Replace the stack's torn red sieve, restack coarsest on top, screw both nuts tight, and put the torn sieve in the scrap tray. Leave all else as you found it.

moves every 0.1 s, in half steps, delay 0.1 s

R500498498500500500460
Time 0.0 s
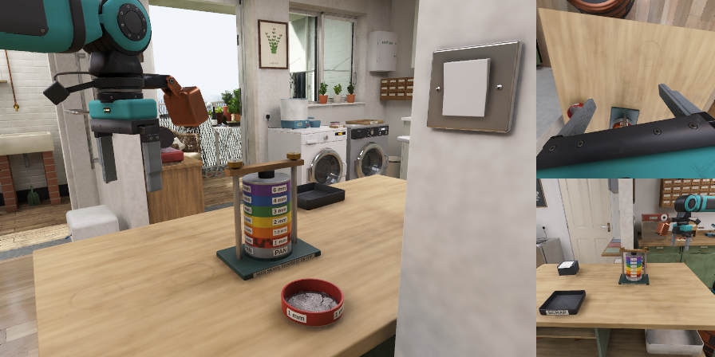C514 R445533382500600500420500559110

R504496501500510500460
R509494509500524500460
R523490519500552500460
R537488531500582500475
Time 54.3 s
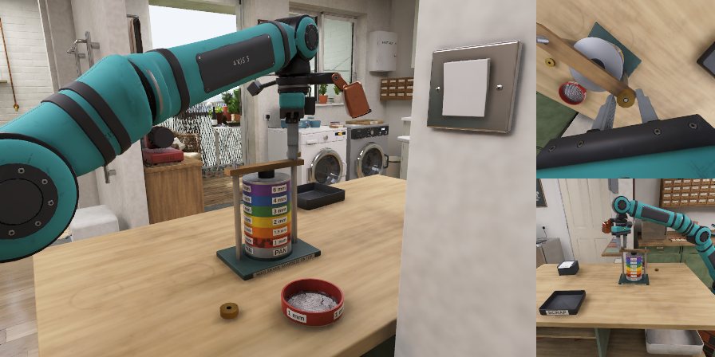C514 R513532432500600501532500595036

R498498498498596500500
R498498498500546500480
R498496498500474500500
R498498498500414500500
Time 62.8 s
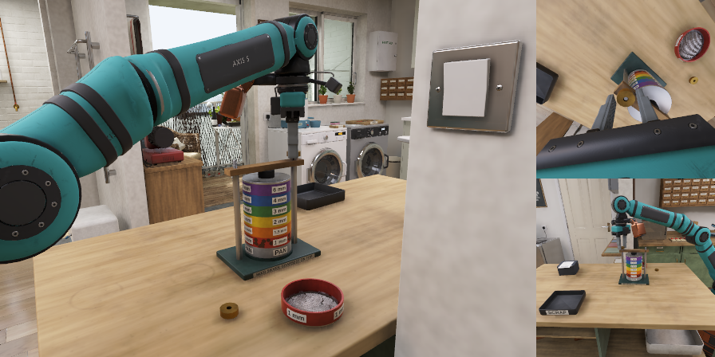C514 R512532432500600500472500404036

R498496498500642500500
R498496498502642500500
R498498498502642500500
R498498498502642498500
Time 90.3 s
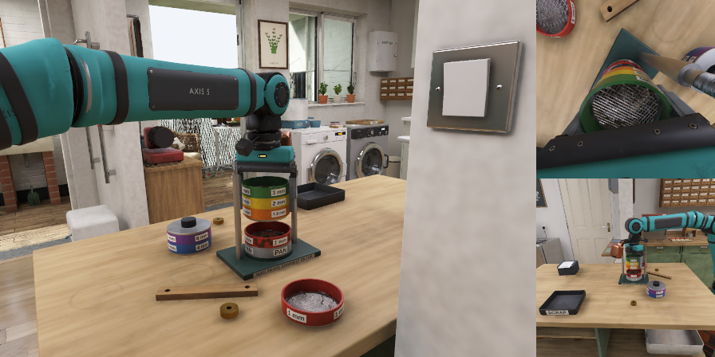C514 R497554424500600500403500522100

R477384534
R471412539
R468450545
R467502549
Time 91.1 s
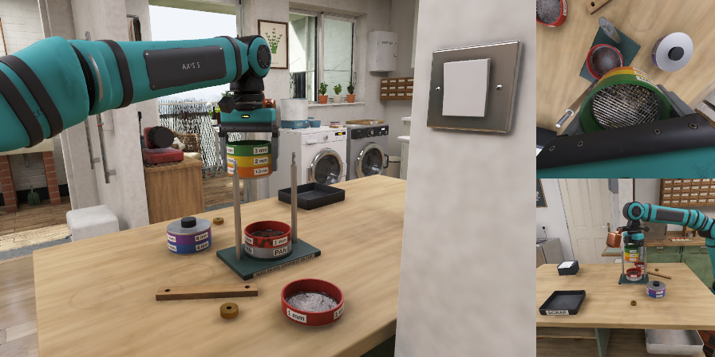C514 R488544440500600500403500522100

R468610555
R472610555
R473612552
R478610544
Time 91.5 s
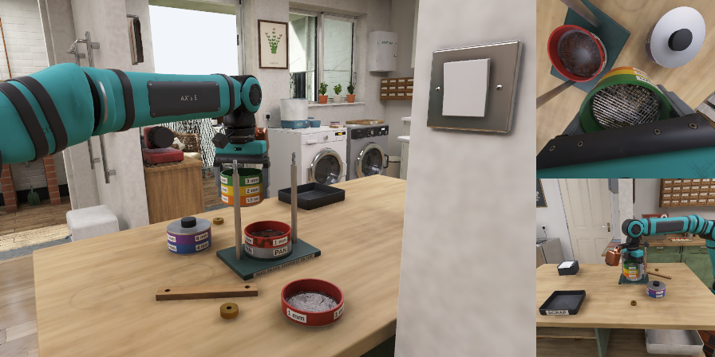C514 R482563449500600500403500522100

R484600531
R490578518
R495554507
R498528500
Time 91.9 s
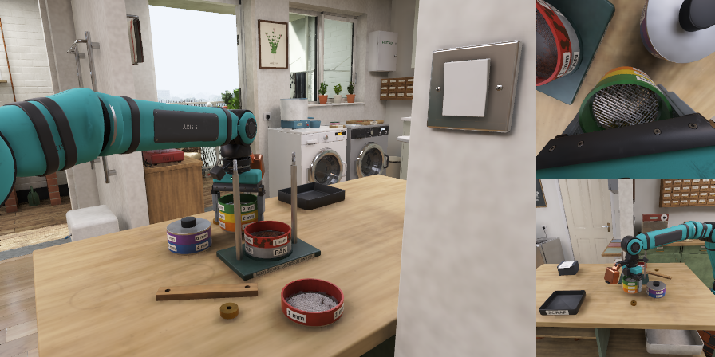C514 R480580455500600500403500522100

hold
hold
hold
hold
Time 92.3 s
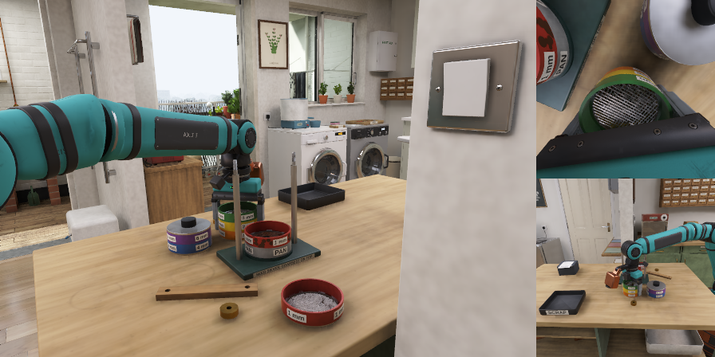C514 R480583455500600500403500522100

hold
R502498498500500500510
hold
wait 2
R500494498
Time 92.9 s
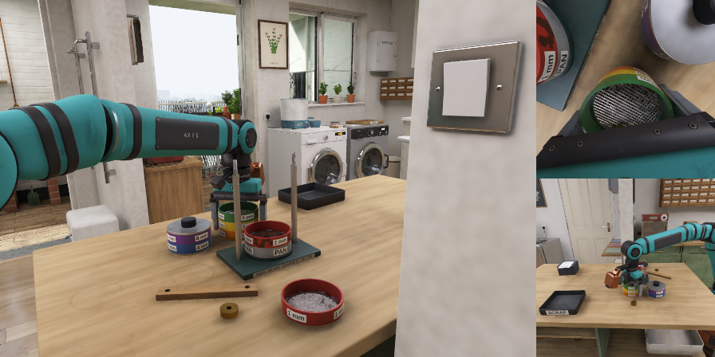C514 R480583455500600500403500522110

R500484498
R500470498
R500442498
R500412498
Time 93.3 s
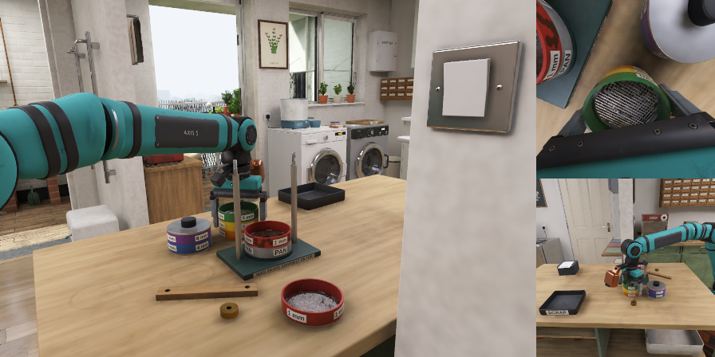C514 R480579455500600500403500522110

R500382498
R499360496
R504350483
R512348468
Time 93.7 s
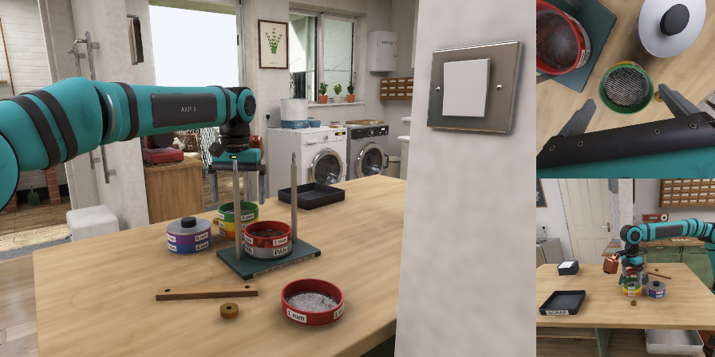C514 R480558454500600500403500522110

R522356444
R532362429
R541370417
R545376417
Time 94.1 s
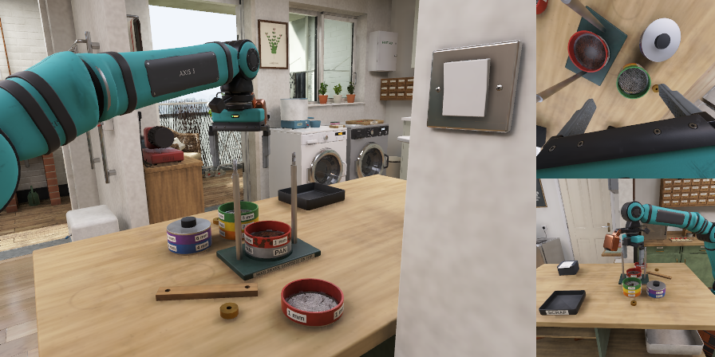C514 R485535444500600500403500522110

R542392425
R537410436
R531446447
R528482454
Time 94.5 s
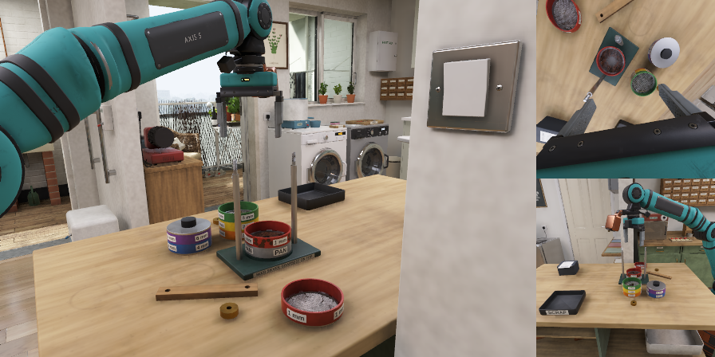C514 R491519433500600500403500522110

R521526465
R514562472
R512598474
R514624472
